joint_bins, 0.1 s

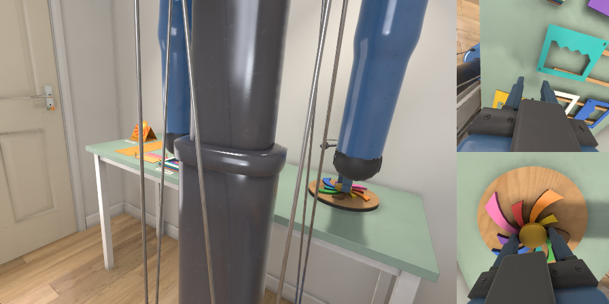R joints 4 1 103 0 -104 79, 441 -240 43, 0 0 -100, -99 -12 0, 65. L joints 0 -6 116 0 -110 84, 389 215 69, 0 0 -100, 99 -11 0, 37. Torso joints 721. Base. Camera -483 -134 379, 90 34 -28, 37 -93 6

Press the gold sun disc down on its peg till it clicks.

128 128 128 128 128 128 168 128 128 128 128 128 128 102 128 128 128 128
